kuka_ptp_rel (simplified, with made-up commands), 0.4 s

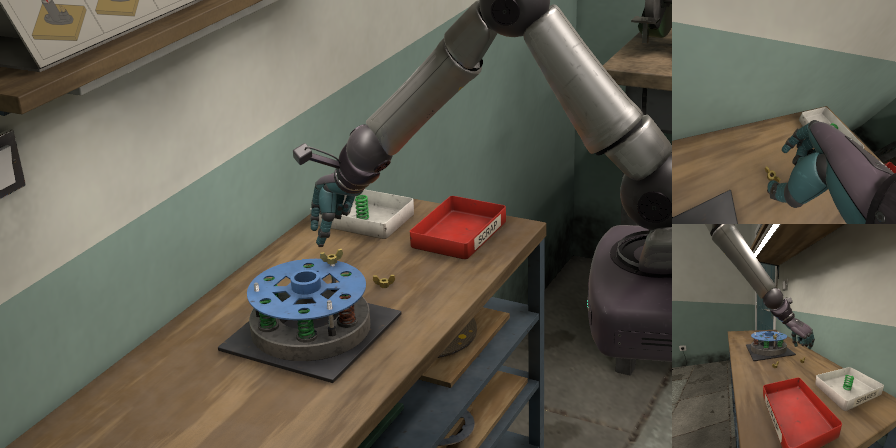R joints 9 38 0 98 110 -21 -57, 640 -140 923, 29 15 -95, 45 -89 0, 30, tips 15 16 124, 15 78 126, 7 43 73, -10 41 65, -21 38 58. Torso joints 676. Camera 80 1542 1815, 27 -85 -44, -96 -26 -8

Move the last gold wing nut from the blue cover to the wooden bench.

PTP_REL {A1 -4.46, A2 -8.97, A3 2.94, A4 8.37, A5 0.94, A6 -2.03, A7 -1.26}
SET_little({little_x -0.6, little_y 0.9, little_z 1.6})
